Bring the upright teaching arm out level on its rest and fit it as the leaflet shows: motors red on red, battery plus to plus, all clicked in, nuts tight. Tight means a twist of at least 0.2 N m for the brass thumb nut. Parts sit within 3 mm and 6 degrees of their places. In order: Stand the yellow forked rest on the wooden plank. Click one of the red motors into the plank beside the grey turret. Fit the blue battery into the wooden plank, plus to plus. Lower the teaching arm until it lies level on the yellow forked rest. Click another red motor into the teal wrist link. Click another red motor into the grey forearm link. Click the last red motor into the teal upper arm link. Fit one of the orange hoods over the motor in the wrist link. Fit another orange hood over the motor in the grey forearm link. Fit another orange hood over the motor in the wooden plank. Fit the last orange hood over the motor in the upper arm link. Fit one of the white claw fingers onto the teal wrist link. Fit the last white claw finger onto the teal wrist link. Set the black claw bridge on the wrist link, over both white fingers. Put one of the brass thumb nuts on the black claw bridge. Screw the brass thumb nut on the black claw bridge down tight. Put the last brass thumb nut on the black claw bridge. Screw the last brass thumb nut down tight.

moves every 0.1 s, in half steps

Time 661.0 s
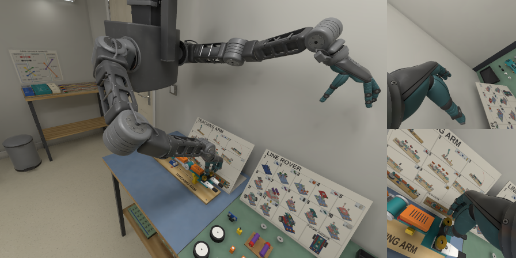C528 R536653425500600500570500571030t515524624i524569625m506569625r490540566e458564356 L624536387525596515416514553096t515512623i521394624m504394625r487393622e548513470

R499500498501444502500m500501500r500500501
R502500499500442500500m500500501
R500500503500436500500e514522522
R499498506502430499500e502548532
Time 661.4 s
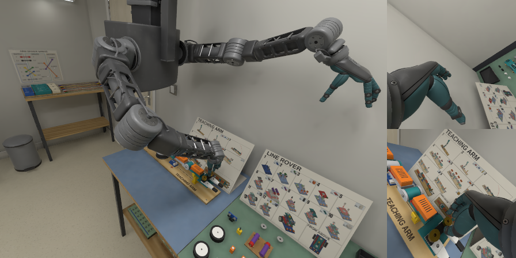C528 R536653424500600499540501592031t515524625i524570626m506570625r490540567e465560358 L624536387525596515416514553096t515512623i521394624m504394625r487393622e548513470

R498498504503426500500
R498500501500412500500
R503500500500398500500
R501506502500402500500
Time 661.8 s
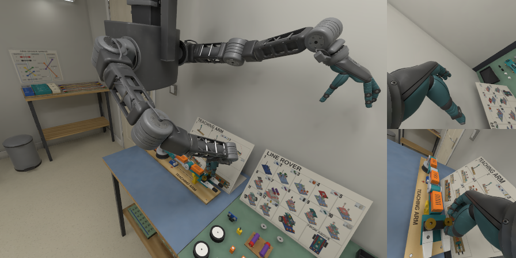C528 R536653425500600500471500596031t515524625i524570626m506570626r490540567e472566368 L624536387525596515416514553096t515512623i521394624m504394625r487393622e548513470

R501512502500418500500
R499516498500444500500
R500514500500470500500
hold
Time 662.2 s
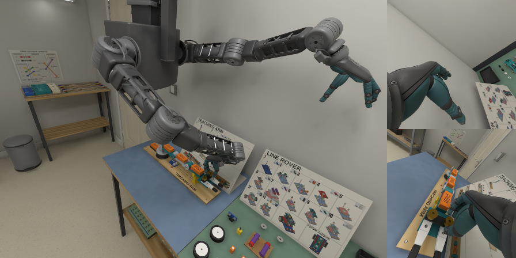C528 R535656425500600501440499580031t515524625i524570626m506570626r490540567e480567378 L624536387525596515416514553096t515512623i521394624m504394625r487393622e548513470

R500504500497498500500
hold
hold
R499500498500500500500
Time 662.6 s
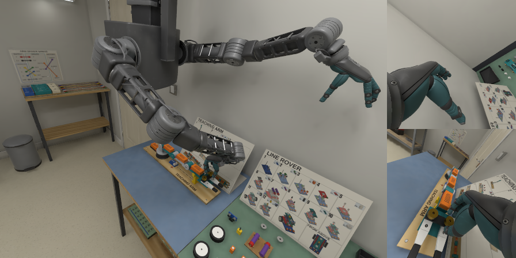C528 R536656425500600500440500580031t515524625i524570626m506570626r490540567e481567379 L624536387525596515416514553096t515512623i521394624m504394625r487393622e548513470

Rt500506500i500494500m500494500
R500500497500498500500
R502498499500496500500t500506500i500494500m500494500
R502498499t500500499i500494500m500494500
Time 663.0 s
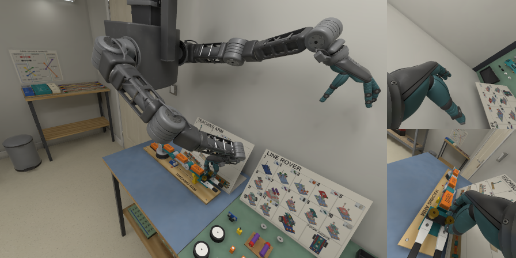C528 R536656425500600500439500579020t515528625i524563626m506563626r490540567e481567379 L624536387525596515416514553096t515512623i521394624m504394625r487393622e548513470

Ri500494500m500494500
R500500500500502500500t500501499i499498499m500499499
Rt500510498i499496498m500497498r500500499
R500500497500506500500t501518496i498493498m500495497r500500497
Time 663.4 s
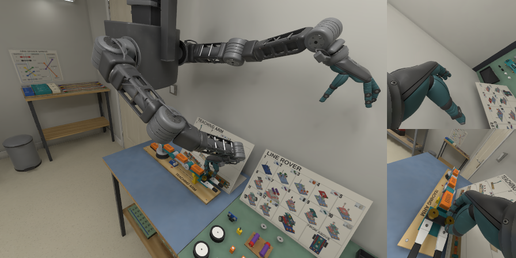C528 R536656425500600500439500580018t515529624i524562626m506561625r490540566e481567379 L624536387525596515416514553096t515512623i521394624m504394625r487393622e548513470

R502500499500514500500t502522494i498490497m499491496
R500500500500540500500i498489496r500500497e474500467
R500500500500564500500t503517495i498490496r500500497
R500500500500550500500t504515496i499491497m500493497r500500497
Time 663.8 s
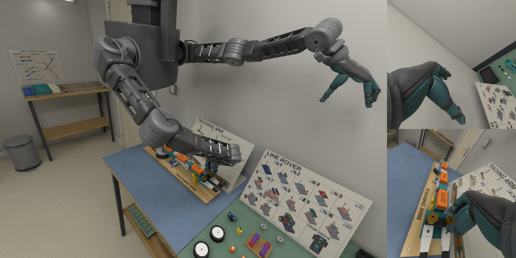C528 R535656424500600500467500594016t511530624i524561625m506562625r490540562e476567373 L624536387525596515416514553096t515512623i521394624m504394625r487393622e548513470

R501500502502522499500t507517495m500491496r500500497
Rt509519494i498491497m500489495r500501497
R500500500t509520494i497490497
Rr500501497
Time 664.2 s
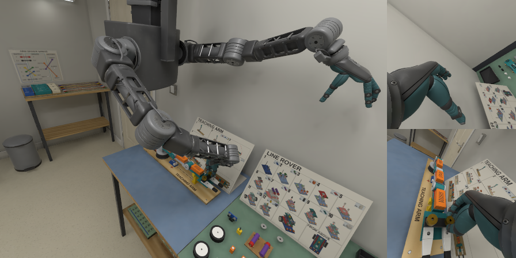C528 R536656425500600500470500595016t511530624i524560625m507561625r490541558e474568371 L624536387525596515416514553096t515512623i521394624m504394625r487393622e548513470

Rt509520494
hold
R503498500t510520493r500501499
hold
hold
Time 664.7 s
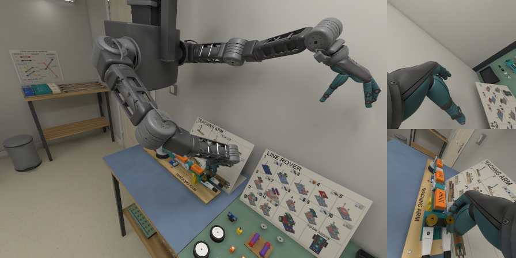C528 R536656425500600500470500595016t512530624i524561626m507561625r490542556e474568371 L624536387525596515416514553096t515512623i521394624m504394625r487393622e548513470

R501500502500542500500t510520494i498489496r500501500
R501500502498582501500e445498449
R498500497498596501500
R499500498500590500500t510521493m499492497
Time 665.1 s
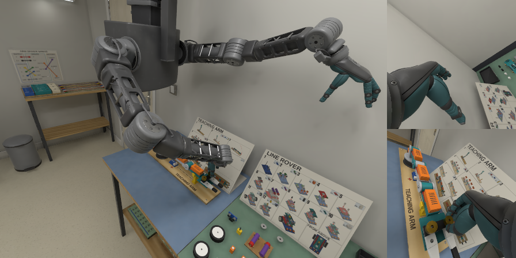C528 R536656424500600499513501599015t512530624i525561626m506559624r490543556e466567364 L624536386525596515416514553096t515512623i521394624m504394625r487393622e548513470

R498500501502566499500
R500500500502534499500
hold
hold
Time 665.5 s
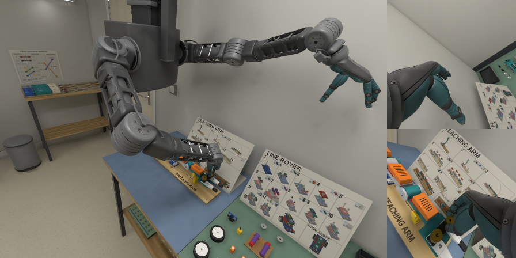C528 R536655425500600500542500591016t514530624i525561626m506560625r490543556e461566359 L624536387525596515416514553096t515512623i521394624m504394625r487393622e548513470

R500500500500504500500
R500502500498528501500e481510495
R500502500498552501500e455530497
R498502501500566500500t509521493i497487495e437546503
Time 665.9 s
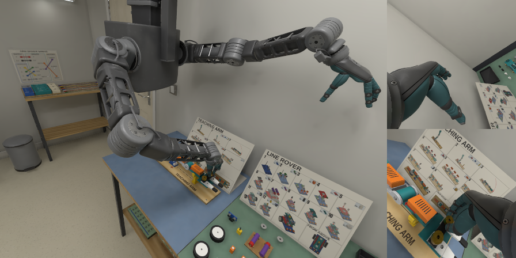C528 R536655424500600500557500582015t514530624i525561626m506559625r490543556e457569359 L624536387525596515416514553096t515512623i521394624m504394625r487393622e548513470

R497502502500572500500
R498500504500574500500
R498500504500568500500t514520493m500495498
R500500503502542499500
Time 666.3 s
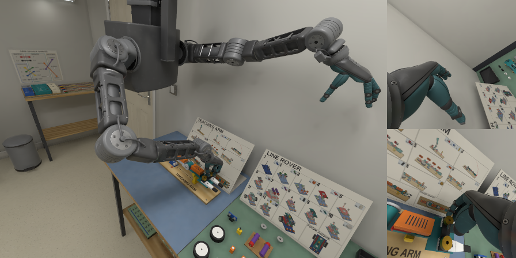C528 R536656424500600500589500546014t510531624i525561625m506558624r490543556e445579363 L624536387525596515416514553096t515512623i521394624m504394625r487393622e548513470

hold
R500500503500504500500
hold
hold
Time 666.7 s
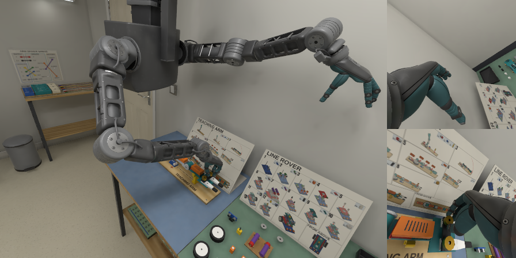C528 R536656424500600500592500540013t510531624i525561625m506558624r490543556e443581364 L624536387525596515416514553096t515512623i521394624m504394625r487393622e548513470

R500500503500506500500
R500500503500510500500
hold
Ri496485494
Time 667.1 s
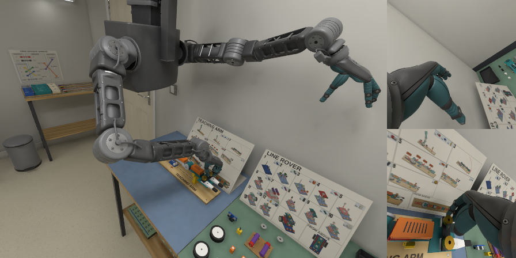C528 R537656423501600500593499536012t512532624i525562626m506556623r490543556e442582364 L624536386525596515416514553096t515512623i521394624m504394625r487393622e548513470

Ri496484494m500499499
hold
Rt510515496i498488496m500500501
R498500507t503505499i500496499m500499500
R500500503t500499500i501501500m500501500
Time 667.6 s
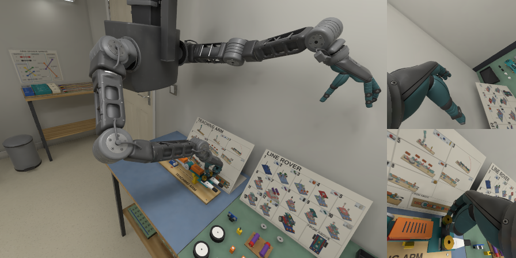C528 R537655423501600500593499536013t512531624i523563626m506555623r490543556e442582364 L624536386525596515416514553096t515512623i521394624m504394625r487393622e548513470

R502500499t500497500i501503500m500503500
R502498496t501495500i500505500m500505500
R502490496t503492500i500507500m500512501r500498504
R500482497t502494500r500499505
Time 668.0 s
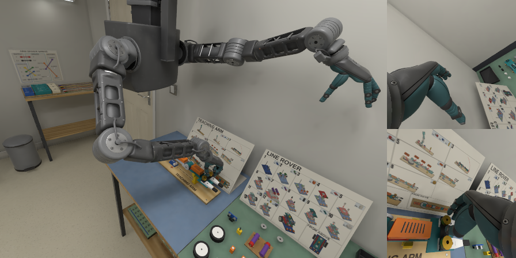C528 R537654422500600500593499536028t514524624i524569626m506564624r490542558e442581364 L624536387525596515416514553096t515512623i521394624m504394625r487393622e548513470

R499478498t502498501i500502500m500508502r500499505
R499478498r500499505
R500484500r500499504
Rr500499504
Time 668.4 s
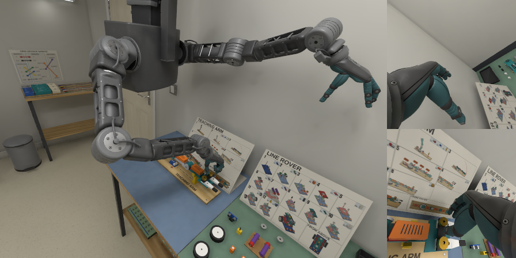C528 R537650422500600500593499536031t515524625i524570626m506569626r490541564e442580362 L624536387525596515416514553096t515512623i521394624m504394625r487393622e548513470

R500500500
hold
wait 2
R496506508498498501500
R494512515
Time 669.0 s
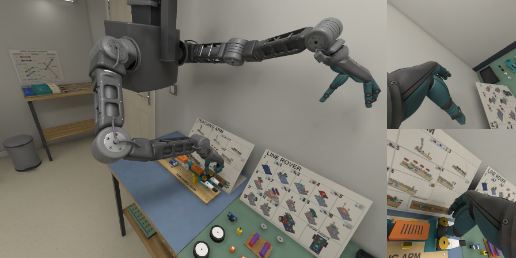C528 R537651423500600500593500536031t515524625i524570626m506569626r490540566e442580363 L624536387525596515416514553096t515512623i521394624m504394625r487393622e548513470

R495510514
hold
R500500500
hold
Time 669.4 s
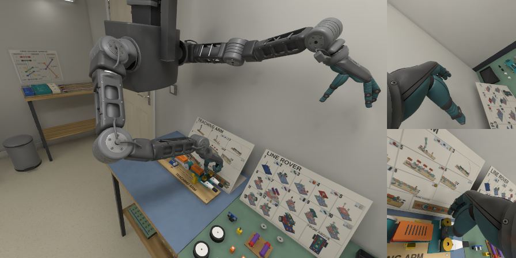C528 R536652424500600500593500537031t515524625i524570626m506569626r490540566e442581364 L624536387525596515416514553096t515512623i521394624m504394625r487393622e548513470

R498502501
R500514500
R500524500500498500500
R500514500500490500500
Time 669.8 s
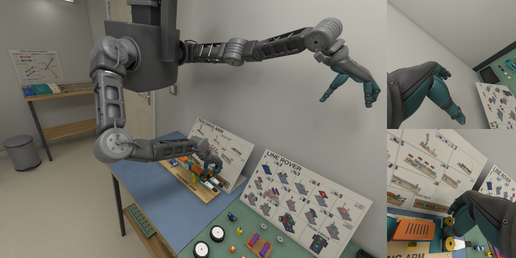C528 R536655425500600500593500538031t515524625i524570626m506569626r490540566e443582364 L624536387525596515416514553096t515512623i521394624m504394625r487393622e548513470

R500496500500480500500
R502492499500458500500
R500498500501440502500
R502504499502448499500
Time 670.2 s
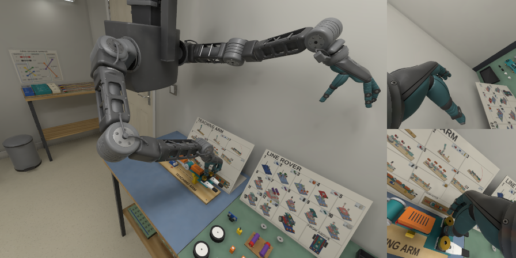C528 R536654425499600499580501560031t515524625i524570626m506569626r490540566e449575360 L624536387525596515416514553096t515512623i521394624m504394625r487393622e548513470

R502508499502468499500
R498510501501486502500
hold
hold
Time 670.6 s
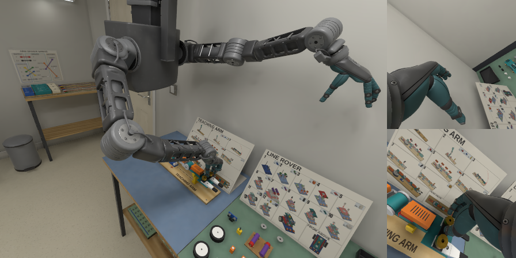C528 R536656424500600500570500571031t515524625i524570626m506569626r490540566e452572359 L624536387525596515416514553096t515512623i521394624m504394625r487393622e548513470

R498500501500500500500
Rt500507500i500494500m500495500
R500500500500498500500
R499500498500496500500t500507500i500494500m500494500
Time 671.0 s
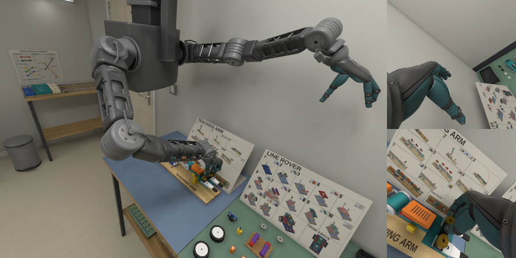C528 R536656424499600500569500572022t515528625i524565626m506565626r490540566e453572359 L624536387525596515416514553096t515512623i521394624m504394625r487393622e548513470

Rt500501500i500494500m500494500
Rt500500499i500494500m500494500
R501500502500502500500t500504498i500498499m500499499
Rt501514497i499497498m500498498r500500499
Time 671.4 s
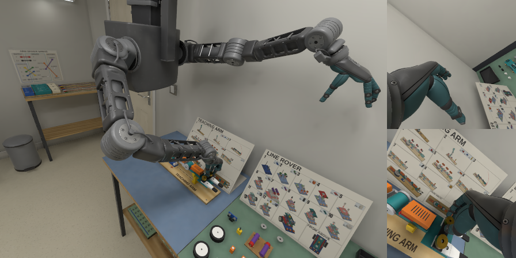C528 R536656425500600500569500572019t515527625i524561626m506561626r490540566e453572359 L624536387525596515416514553096t515512623i521394624m504394625r487393622e548513470

R500500500500506500500t501522494i498494497m500495497r500500497
R500498500500512500500t502524493i498490497m500491496
R501500502500534500500r500500497
R501500502500558500500m500490496r500500497
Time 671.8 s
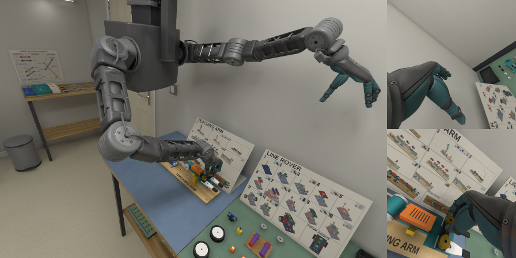C528 R536656424499600500577501564017t514530625i524561625m506562625r490540563e450574360 L624536387525596515416514553096t515512623i521394624m504394625r487393622e548513470

R501498502499560498500
R503498498499538498500t505522492r500500497
hold
Rt508522493m499488495r500501497
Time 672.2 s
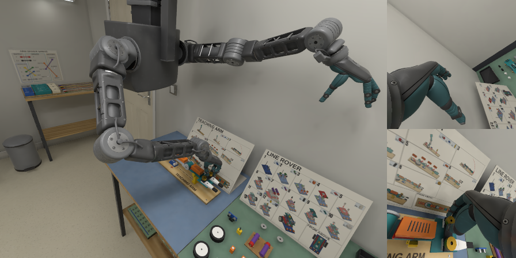C528 R535656425500600500592500540016t511531624i524559625m507563626r490541559e443581364 L624536387525596515416514553096t515512623i521394624m504394625r487393622e548513470

hold
R503500498500506500500
R502500499500520500500t509522493r500501498
R502498499499528498500
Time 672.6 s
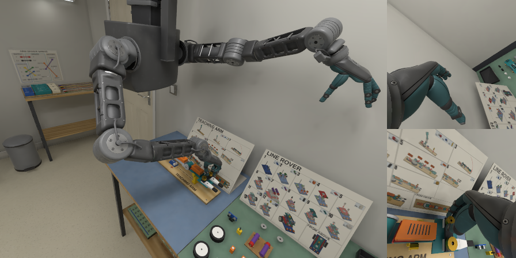C528 R535656425500600500594500535016t512531624i524559625m507563626r490542557e442582365 L624536387525596515416514553096t515512623i521394624m504394625r487393622e548513470

hold
Rm498487494r500501499
R502500496500502500500
Rt510522492r500501500
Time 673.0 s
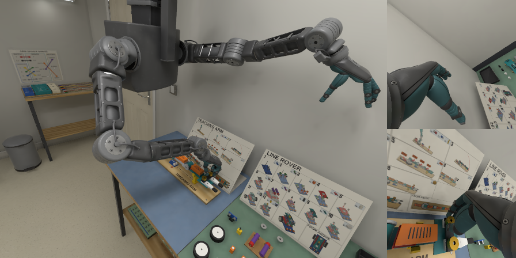C528 R535656425500600500596500527015t513531624i524559625m505562625r490543555e440585367 L624536387525596515416514553096t515512623i521394624m504394625r487393622e548513470

hold
R503498498500498500500t506514496i499496498m500493497
R502498499500490500500t500502500i500499500m500499500
R502498499500484500500t499498500i500501500m500502500
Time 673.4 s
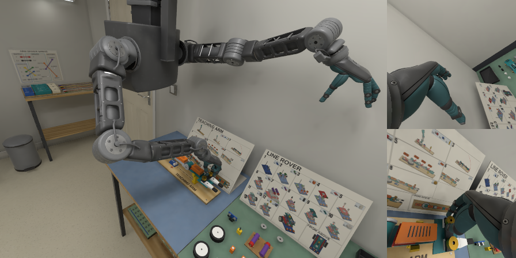C528 R535656425500600500595500532017t513530625i525560625m505563625r490543556e441584366 L624536387525596515416514553096t515512623i521394624m504394625r487393622e548513470

R502498499500480500500t499496500i500503500m500504500
R502492499500484500500t500493500i500509500m500508500r500499501
R499476498500490500500t501488499i500515499m501511500r500498505
R489458496500494500500t502492500i499512500m501507500r500499505
